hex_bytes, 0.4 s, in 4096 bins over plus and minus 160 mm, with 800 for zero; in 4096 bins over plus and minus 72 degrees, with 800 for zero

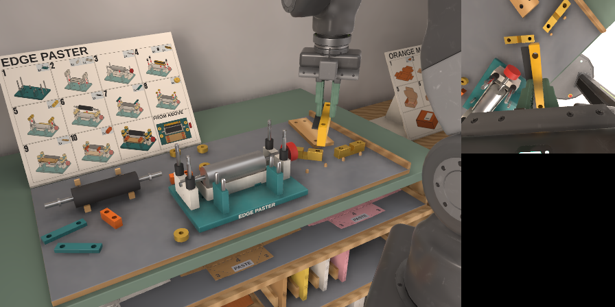R 182 331 783, 0 100 0, 96 0 -29, 15. Base. Camera 1319, -2 48 88, 100 4 0

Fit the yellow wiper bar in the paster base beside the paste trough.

74A5AC6B27FB8004A4FFF800800800
